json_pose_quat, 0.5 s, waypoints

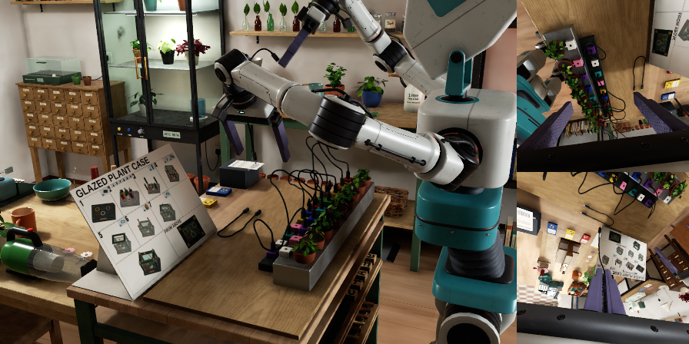R 555 -68 497, 49 38 -79, -37 91 21, 4. L 493 225 319, -3 -47 -88, 100 -7 0, 120. Base. Camera -57 1386 721, 41 -85 -33, -90 -43 -3
{"right": {"position": [0.555, -0.068, 0.497], "rotation": [0.287, -0.150, 0.933, 0.157], "gripper": 0.004}, "left": {"position": [0.493, 0.225, 0.319], "rotation": [0.168, 0.708, 0.663, -0.177], "gripper": 0.120}, "base": [0.000, 0.000, 0.000]}

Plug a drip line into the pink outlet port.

{"right": {"position": [0.461, -0.006, 0.532], "rotation": [0.334, -0.311, 0.881, 0.124], "gripper": 0.000}}
